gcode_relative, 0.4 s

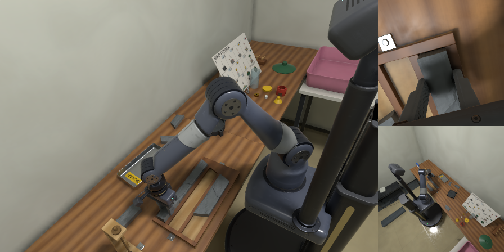R 392 361 39, -8 -1 -100, 100 0 -8, 36. Base. Camera -21 684 866, 47 -60 -64, -83 -55 -10

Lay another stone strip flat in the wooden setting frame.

G91 G1 X-2.4 Y0.4 Z-4.5 A-0.1 B-3.4 C0.0 S0.0
